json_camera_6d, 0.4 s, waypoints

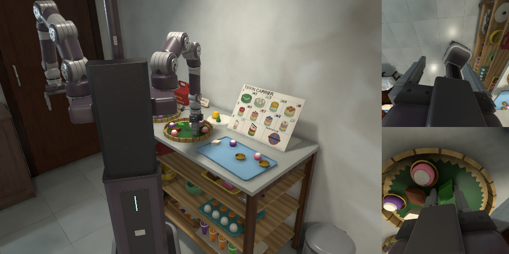R 30 25 1726, 3 91 42, -31 41 -86, 42. L -703 -115 1502, 3 90 42, 90 -21 38, 94. Base. Camera 790, -3 -90 -43
{"right": {"position": [0.030, 0.025, 1.726], "rotation": [0.951, 0.108, -0.291, -0.309, 0.410, -0.858], "gripper": 0.042}, "left": {"position": [-0.703, -0.115, 1.502], "rotation": [-0.438, -0.369, 0.820, 0.899, -0.212, 0.384], "gripper": 0.094}, "base": [0.000, 0.000, 0.000]}

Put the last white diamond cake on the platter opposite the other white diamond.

{"right": {"position": [0.049, -0.006, 1.684], "rotation": [0.956, 0.100, -0.277, -0.293, 0.412, -0.863], "gripper": 0.042}, "left": {"position": [-0.703, -0.115, 1.502], "rotation": [-0.438, -0.371, 0.819, 0.899, -0.213, 0.384], "gripper": 0.094}, "base": [0.000, 0.000, 0.000]}
